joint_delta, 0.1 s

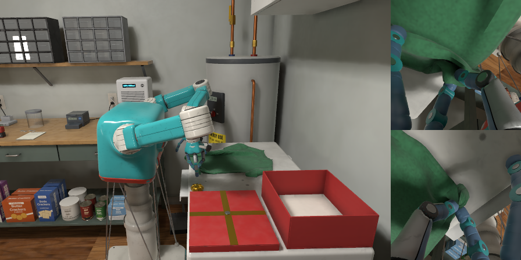R joints 106 58 -85 139 95 -76 -78, 312 -149 32, 11 0 -99, -99 0 -11, 0, tips 0 -5 123, 76 0 121, 0 7 126, -75 0 122. L joints 112 30 -84 120 -73 82 8, 285 40 33, 1 15 -99, -21 -97 -15, 0, tips 0 7 123, 75 0 122, 0 -5 127, -75 0 122. Torso joints 326. Base. Camera 306 -1214 529, 0 96 -29, 100 -1 -2

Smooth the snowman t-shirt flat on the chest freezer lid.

R499502502493509499489501t500535464m500454437r499500500 L510529504522505488587500t500464465i500500500m500549434r500500500 B500500500
